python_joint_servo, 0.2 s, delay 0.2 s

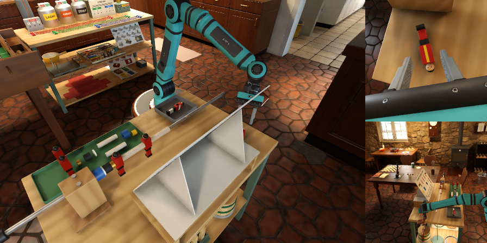R joints -44 13 99 -46 57 -91, 706 440 72, 62 -23 -75, -37 -93 -2, 50. Base. Camera 1393 176 672, -75 -2 -66, -2 100 0
arm.servo_j([-0.769, 0.226, 1.733, -0.795, 0.988, -1.594])
arm.gripper.move(0.050)
base.move(0.000, 0.000, 0.000)

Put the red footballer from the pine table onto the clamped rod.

arm.servo_j([-0.762, 0.233, 1.737, -0.814, 0.965, -1.629])
